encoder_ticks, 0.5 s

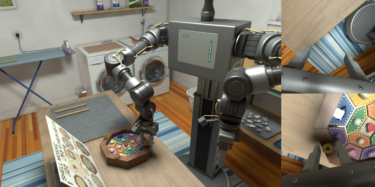R joints 78 5 -106 90 -73 -13 153, 459 -41 74, 1 0 -100, 37 -93 0, 38. L joints 104 49 -116 124 -70 -1 -87, 430 318 213, 1 -3 -100, -93 -36 0, 80. Torso joints 811. Base. Camera 1020 529 763, -61 -65 -46, -71 70 -5
2930,2103,843,3070,1217,1904,3790,38,3228,2607,726,3459,1249,2032,1064,80,811,0,0,2048

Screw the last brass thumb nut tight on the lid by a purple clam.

2984,2082,752,3084,1297,1950,3186,38,3228,2606,726,3459,1249,2032,1064,80,811,0,0,2048
